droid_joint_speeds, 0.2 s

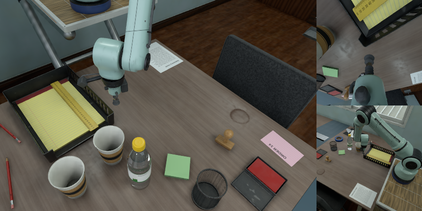R joints -3 57 -25 106 47 29 52, 706 -241 99, -1 0 -100, -96 29 1, 40. Camera 1178 -491 673, -48 46 -74, 65 76 5

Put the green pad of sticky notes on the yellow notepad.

[-0.27, 0.21, -0.09, -0.58, -0.26, 0.33, 0.38, 0.00]
